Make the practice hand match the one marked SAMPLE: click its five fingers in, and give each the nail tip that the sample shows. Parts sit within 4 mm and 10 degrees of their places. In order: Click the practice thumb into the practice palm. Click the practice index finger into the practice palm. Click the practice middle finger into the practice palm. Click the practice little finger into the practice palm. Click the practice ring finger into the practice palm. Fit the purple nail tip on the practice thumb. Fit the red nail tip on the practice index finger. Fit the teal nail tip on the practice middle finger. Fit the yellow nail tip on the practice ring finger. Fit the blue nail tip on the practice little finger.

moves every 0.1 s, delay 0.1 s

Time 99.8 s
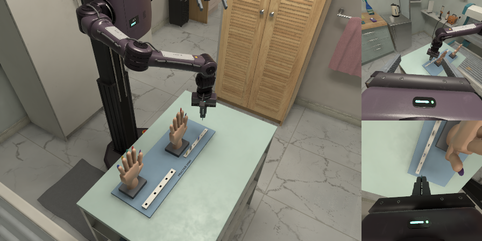C546 R521740492501600500400501491002e454641471 L536650574521541411403495475110e487660691

R480460488499452501500e485463489
R481464488500452500500e482468490
R480468488500451500500e481473491
R480470487500451500500e480475492
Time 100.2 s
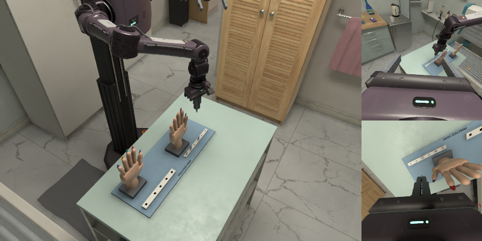C546 R513723487501600499433500426002e445626465 L536650574521541411403495475110e487660691

R479473487500452500500
R479476488500452500500
R479480488500452500500
R480485488500452501500
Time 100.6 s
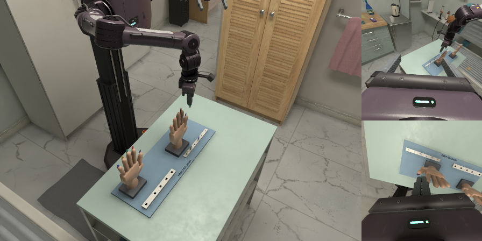C546 R506713482502600500491500400002e437618463 L536650574521541411403495475110e487660691

R480490487500452501500
R480495487499453501500
R482500488499457501500
R486502491499467502500
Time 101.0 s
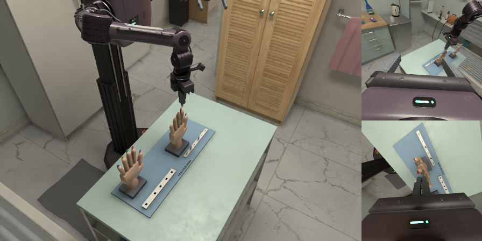C546 R497708477501600500559500420002e429613461 L536650574521541411403495475110e487660691

R491502494499479501500
R495501498499490500500
R497500500
R498500500500500500500
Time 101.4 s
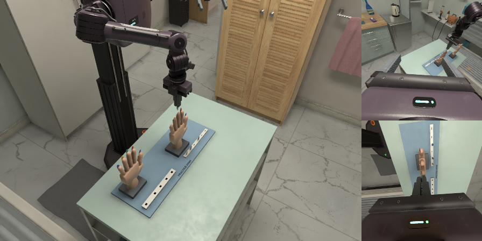C546 R493709474499600499584500445002e426612460 L536650574521541411403495474110e487660691

hold
R499500500500500500500
R499501500
R498503501
R498505501
